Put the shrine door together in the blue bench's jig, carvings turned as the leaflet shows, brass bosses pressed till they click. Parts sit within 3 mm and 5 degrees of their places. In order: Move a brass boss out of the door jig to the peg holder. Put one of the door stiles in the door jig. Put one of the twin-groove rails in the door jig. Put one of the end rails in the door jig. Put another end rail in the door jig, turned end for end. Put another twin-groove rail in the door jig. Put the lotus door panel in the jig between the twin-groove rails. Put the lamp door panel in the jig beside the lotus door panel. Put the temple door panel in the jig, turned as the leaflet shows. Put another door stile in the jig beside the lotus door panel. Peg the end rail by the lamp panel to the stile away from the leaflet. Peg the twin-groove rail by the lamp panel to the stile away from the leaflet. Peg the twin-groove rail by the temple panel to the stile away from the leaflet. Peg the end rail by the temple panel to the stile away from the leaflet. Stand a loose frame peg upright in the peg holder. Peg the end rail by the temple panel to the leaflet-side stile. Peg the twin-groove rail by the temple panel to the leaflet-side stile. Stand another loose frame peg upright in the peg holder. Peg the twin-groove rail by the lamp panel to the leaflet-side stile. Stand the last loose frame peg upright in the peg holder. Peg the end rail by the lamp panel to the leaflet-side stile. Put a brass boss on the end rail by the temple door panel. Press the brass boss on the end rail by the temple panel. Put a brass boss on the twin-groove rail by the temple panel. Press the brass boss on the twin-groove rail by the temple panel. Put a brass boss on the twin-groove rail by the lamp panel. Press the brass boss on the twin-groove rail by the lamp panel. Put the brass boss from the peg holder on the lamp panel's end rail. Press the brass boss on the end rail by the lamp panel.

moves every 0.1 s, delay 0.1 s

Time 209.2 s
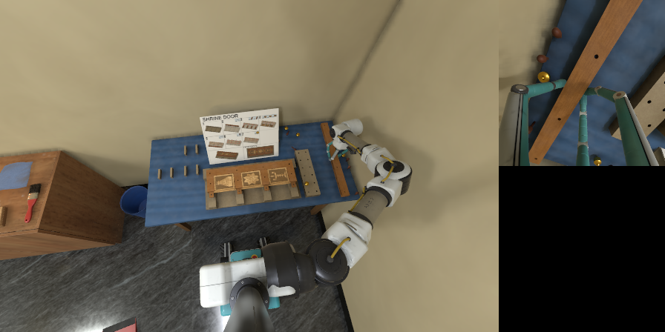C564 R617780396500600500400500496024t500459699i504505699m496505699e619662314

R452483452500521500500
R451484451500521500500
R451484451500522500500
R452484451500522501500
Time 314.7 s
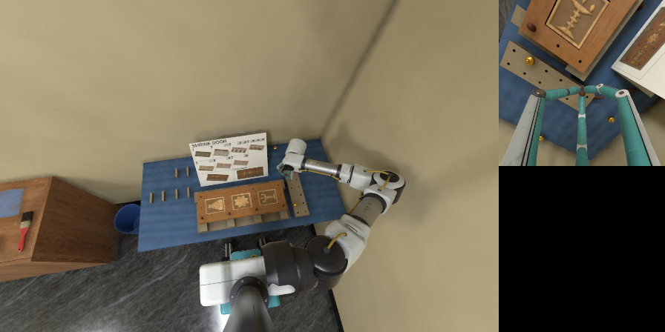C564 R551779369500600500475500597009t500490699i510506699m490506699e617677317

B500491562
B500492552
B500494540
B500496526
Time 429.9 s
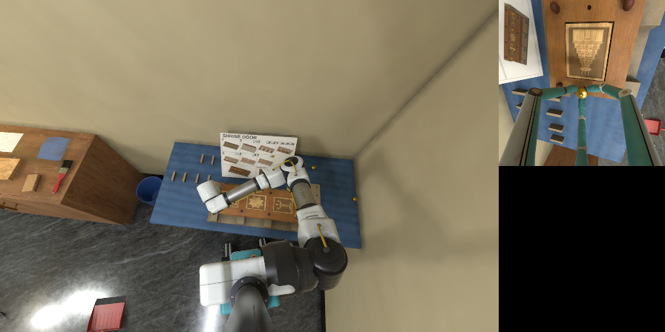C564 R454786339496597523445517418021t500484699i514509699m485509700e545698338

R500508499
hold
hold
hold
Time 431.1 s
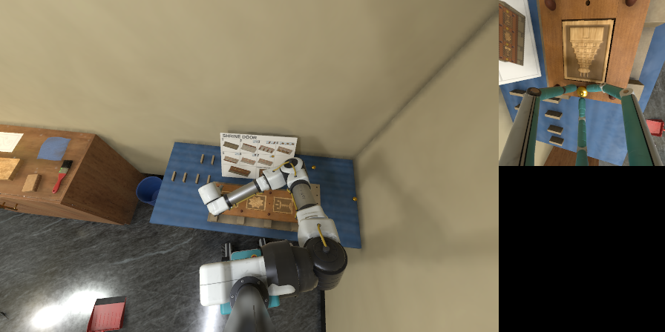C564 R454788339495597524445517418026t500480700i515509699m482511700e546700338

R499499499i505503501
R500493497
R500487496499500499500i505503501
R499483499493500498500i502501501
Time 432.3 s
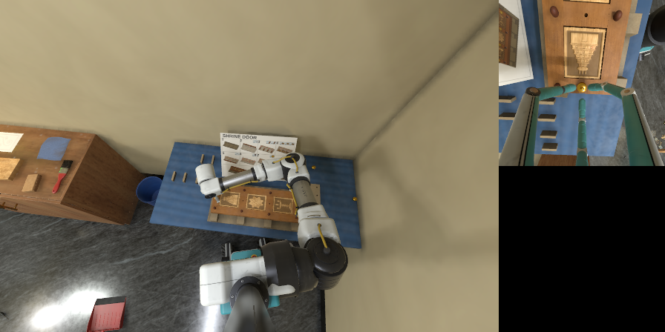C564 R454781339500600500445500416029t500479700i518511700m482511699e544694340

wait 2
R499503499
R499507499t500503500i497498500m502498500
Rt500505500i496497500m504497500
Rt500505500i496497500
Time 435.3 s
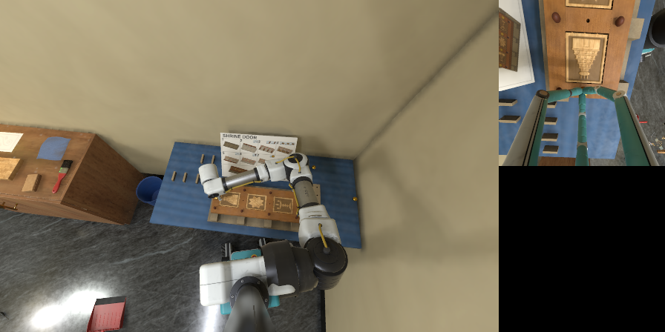C564 R461780340500600500445500416004t500492700i507505699m493505699e552693341

R567495512500502500500t500487500i511506500m489506500e565487497
R570498512e567487492
R570499512e566487488
R569499512500501499500m499500500
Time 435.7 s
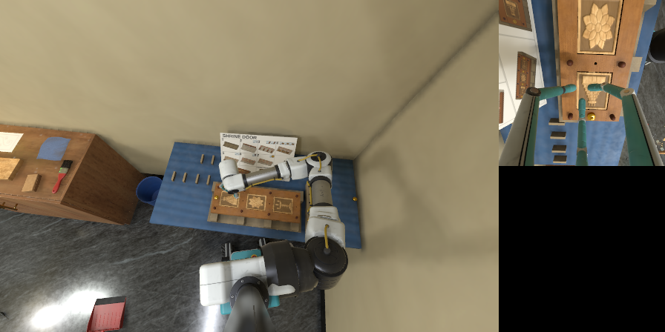C564 R484779345499600500444500417028t500480700i518510700m482511699e574689339

R568499512500501499500
R568499513
R568499513500501500500
R568499514500501500500
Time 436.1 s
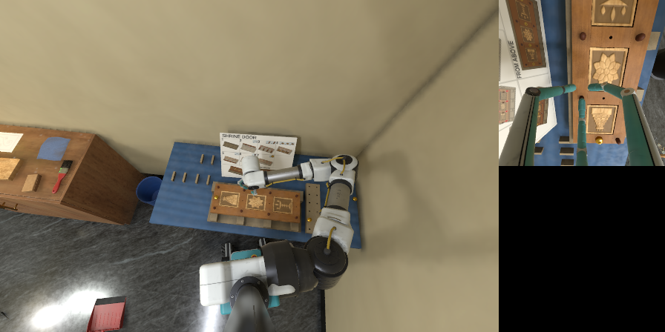C564 R507779350500600500443500418029t500479700i518511700m482510699e594684332

R568499517500502500500
R567499519
R566499523e539479473
R565499526500501499500e534481474
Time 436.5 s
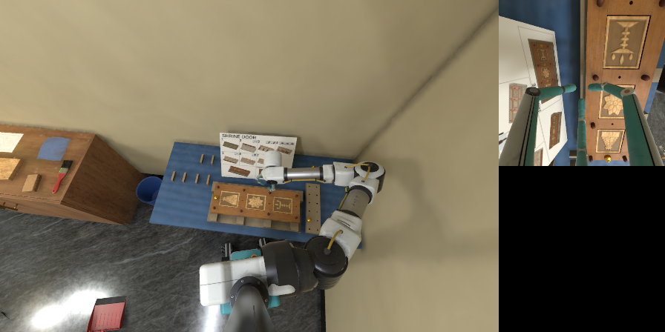C564 R530779357499600500441500419029t500479700i518511700m482510699e610678322

R563499529e528483477
R563499531500501499500e524485479
R563499531500501499500
R563498531500502500500
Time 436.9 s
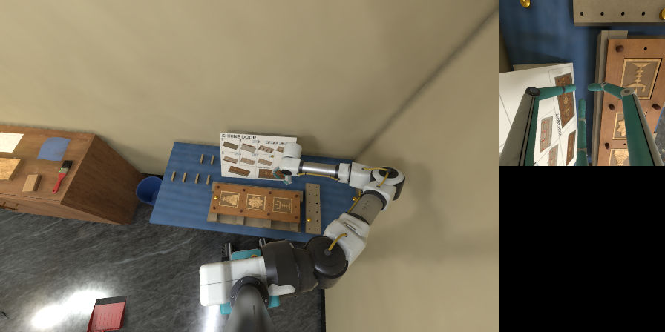C564 R552780367500600500441500420029t500479700i518511700m482510699e619673315

R563498531
R563498531
R563498531501501499500
R562499532
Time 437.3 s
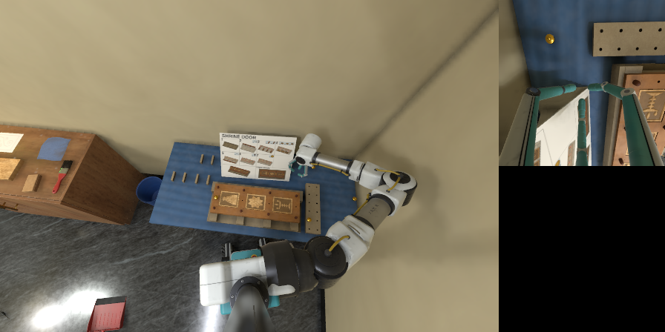C564 R573779379499600500439499421029t500479700i518511700m482510699e623670310

R562504531501502499500
R559511529e496502505
R550526525e490509510
R539538520500501499500e484516514
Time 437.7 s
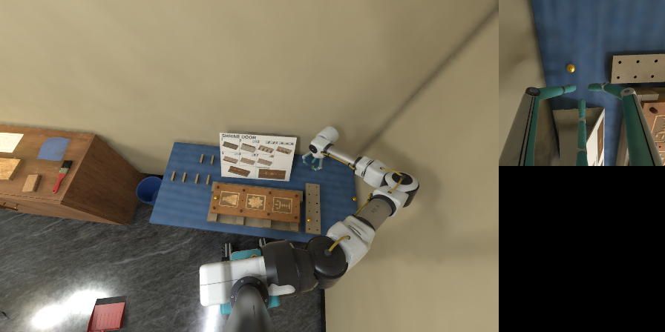C564 R594783390499600500438499422029t500479700i518511700m482510699e622671311

R524542511e483520514
R512535505501501499500
R503521500
hold
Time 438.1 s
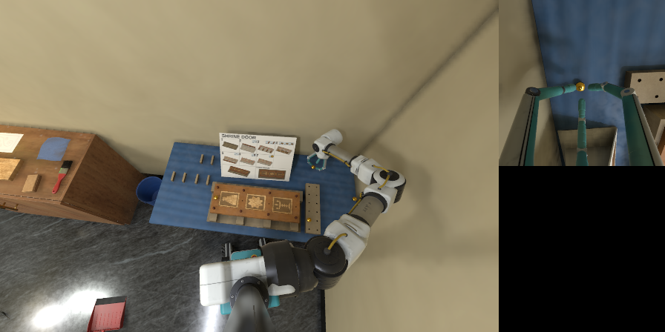C564 R600796392500600499437500422029t500479700i518511700m482510699e617677314

hold
R499499499
R499499499
hold
hold
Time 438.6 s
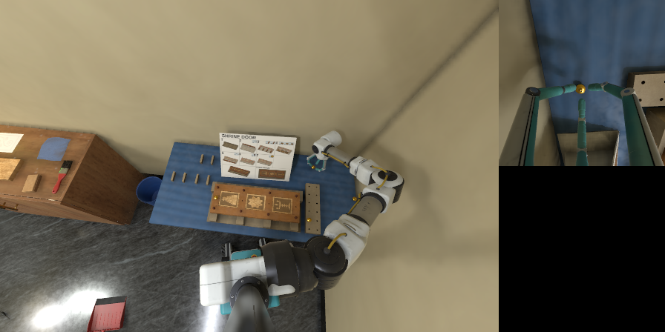C564 R600797393500600500437500422029t500479700i518511700m482510699e617677314

R498505501
R497512503
R497518503
R498518501500500500500
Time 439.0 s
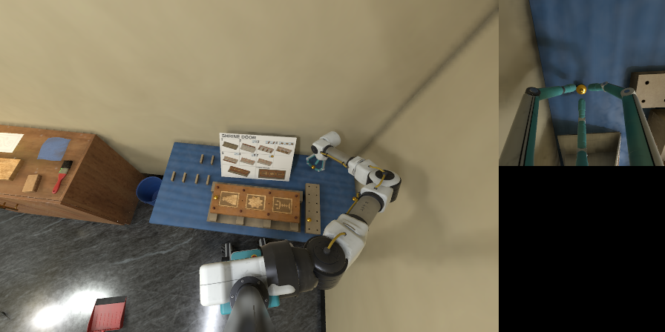C564 R600801394500600500437500422029t500479700i518511700m482510699e615679316

R499512499
hold
hold
Rt500503500i498499500m502499500
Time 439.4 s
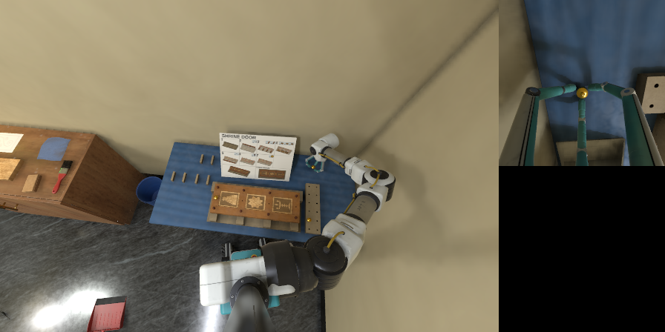C564 R600804394500600500437500422029t500479700i518511700m482510699e614681317

Rt500505500i496497500m504498500
Rt500505500i496497500
Rt500505500i496497500m504498500
Rt500503499i496498499m504498499
Rt500511496i486492494m514492495
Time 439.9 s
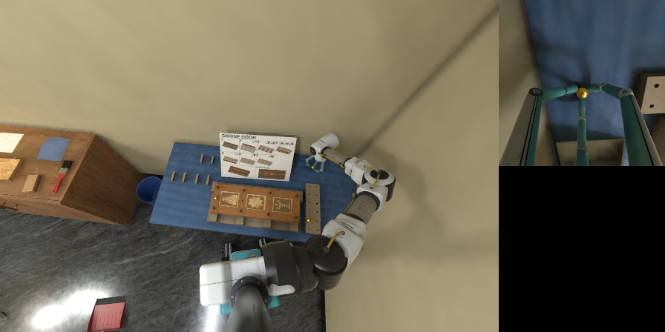C564 R600804394500600500437500422021t500484700i515509700m485509700e614681316

Rt500518493i476487490m523487490
Rt500520492i474485488m526485488
hold
Rt500518493
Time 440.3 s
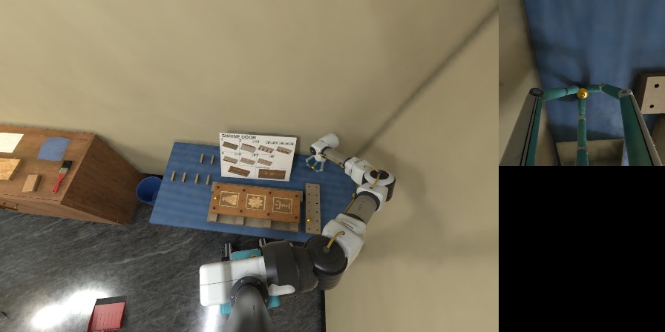C564 R600804394500600500437500422017t500487698i514508699m486508699e614681316

Ri474485488
Rt500517494
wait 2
R496489497
R491481493
R478476484
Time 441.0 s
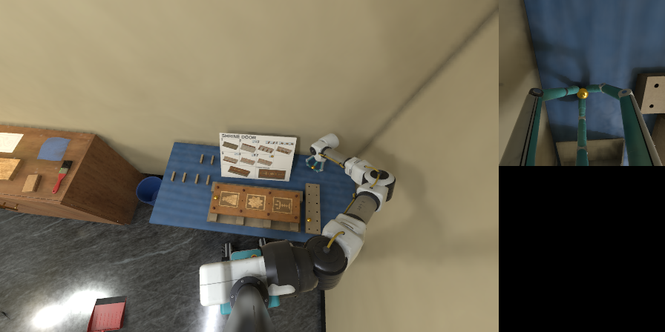C564 R599803393500600500437500422017t500487698i514508699m486508699e615680315

R465476473
R454477466e515487487
R450477462e513488488
R448478461e511490489
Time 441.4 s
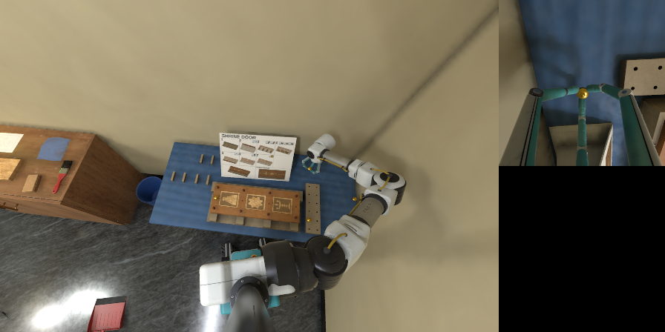C564 R590796387500600501437501422017t500487698i514508699m486508699e619676312

R447478461e508493492
R448478461
R448478461
R448479461
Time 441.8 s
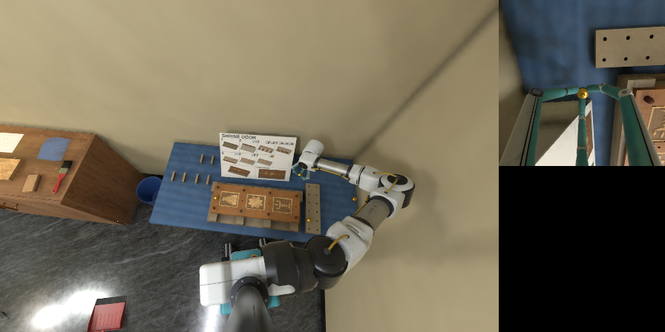C564 R570788372500600501437501422017t500487698i514508699m486508699e623673309

R447479461
R446480462i473486488m527486488
R445481464
R443484466e486505516
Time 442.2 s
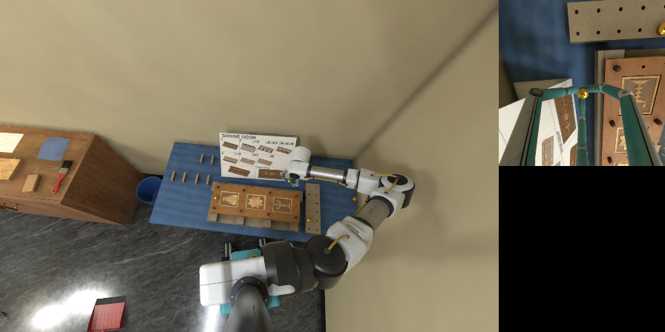C564 R553781359500600501437501422017t500487698i514509699m486509699e621675311

R441488469e480508521
R439491472e474511525
R437494475e470514527
R436497477e464516529
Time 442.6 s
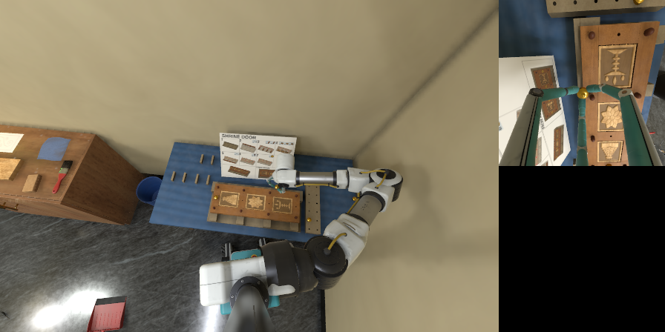C564 R533778349500600500437501422017t500487698i514509699m486509699e612679319

R436498478
R436499478
R436499479
R438500480500500501500
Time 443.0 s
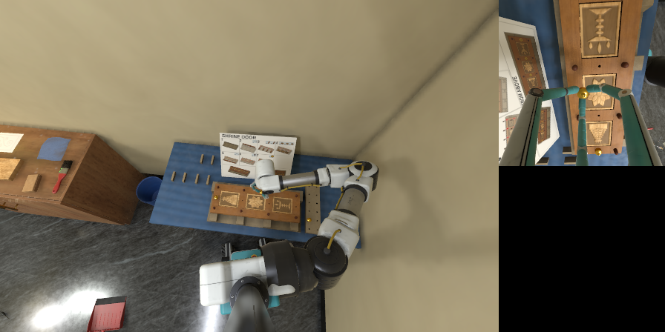C564 R512777341500600500437500422017t500487698i514509699m486509699e597685330

R442502481
R454506484t500516495
R467508488
R482506493
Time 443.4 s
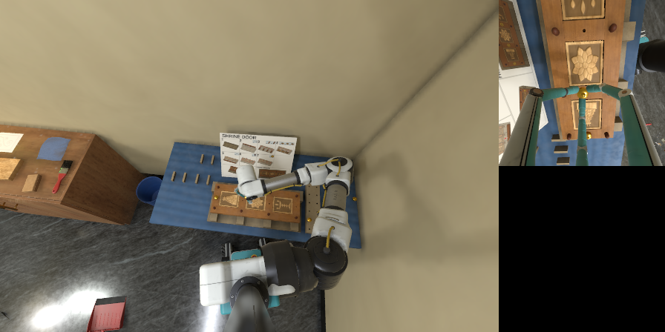C564 R494779336500600500437500422017t500487698i514508699m486509699e583691335

R492503496
hold
hold
hold
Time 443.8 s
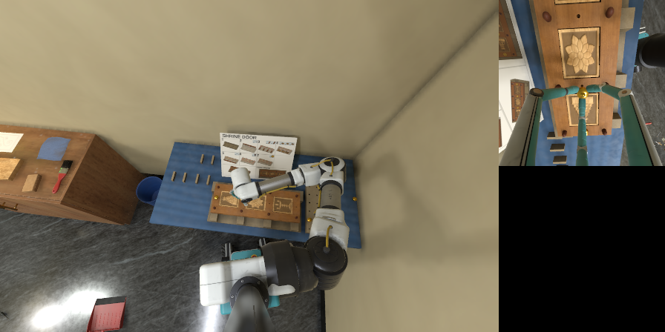C564 R491780335500600500437500422017t500487699i514508699m486509699e581692335

hold
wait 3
R500505500500500499500
R500511500
R500515500
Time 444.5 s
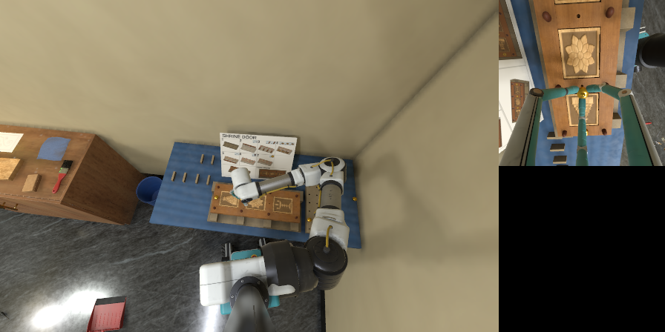C564 R491781335500600500437500422017t500487699i514508699m486509699e581693335

R500514499
R500511499
R499508499
R499507499
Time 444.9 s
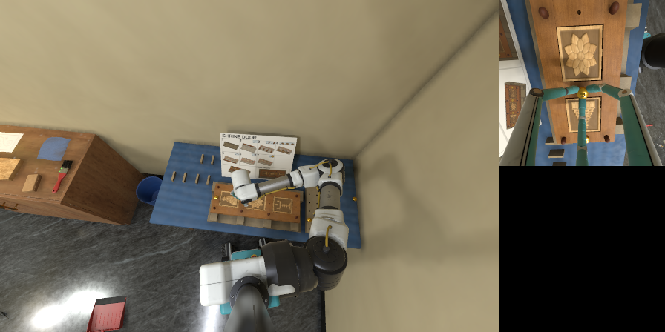C564 R491786335500600500437500422017t500487699i514508699m486509699e580695334

R499507499e499500500
R499505499
hold
hold
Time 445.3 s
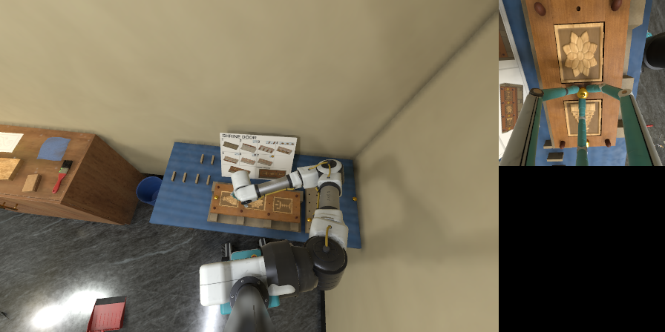C564 R491789335500600500437500422017t500487699i514508699m486509699e580695334

hold
Rt500508498i486493495m514493495
Rt500501500i500500501m500500501
Rt500499500i501501500m499500500
Rt500499500i501501500m499501500
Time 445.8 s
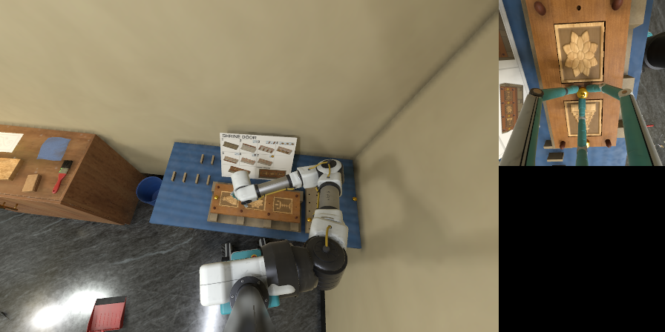C564 R491789335500600500437500422020t500486699i515509700m485509700e580695334

Rt500498499i501501499m499501499
Rt500498500i502501500m498501500
Rt500498500i502501500m498502500
Ri502501500
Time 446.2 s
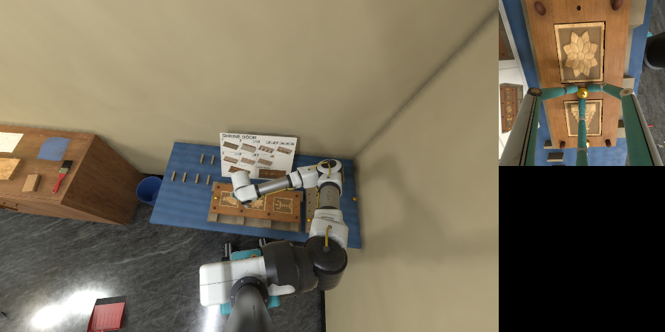C564 R491789335500600500437500422025t500482699i517510699m483511699e580695334

R499496499m498501500
R499491498
R498486498t500499500m500499500
R498483498t500498500
R498485498
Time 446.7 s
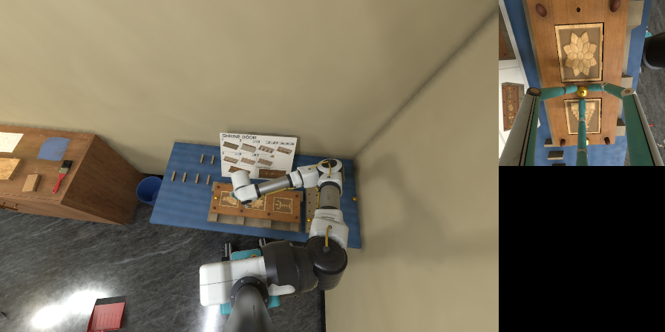C564 R491786335500600500437500422028t500482699i518511699m482511699e580694335

Rt500498500
hold
hold
Rt500504500i496497500m504498500
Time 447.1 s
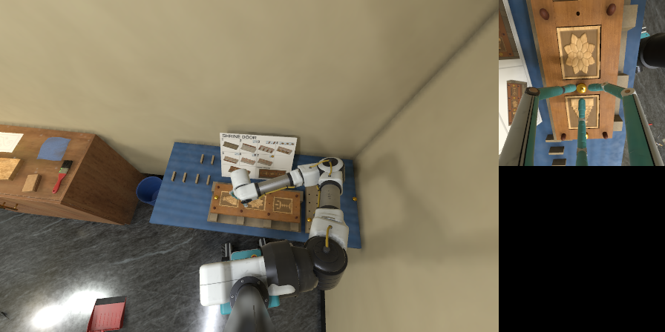C564 R491783335500600500437500422029t500479699i518511699m482510699e580693335

hold
Rm504498500
Rt500504500i496498500m504498500
Ri496498500m504498500
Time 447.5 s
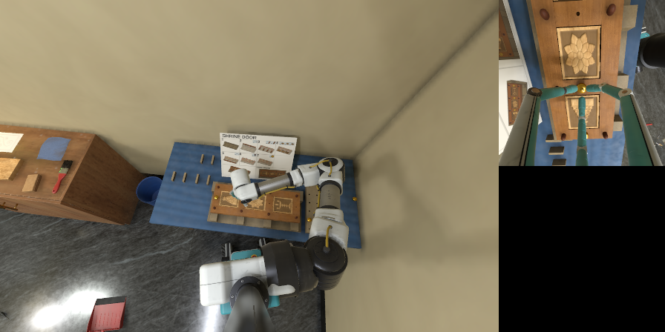C564 R491783335500600500437500422018t500484699i514508699m487508699e580693335

Rt500504500i496498500m504498500
Rt500504500i496498500m504498500
Ri496498500m504497500
Rt500504500i496498500m504497500
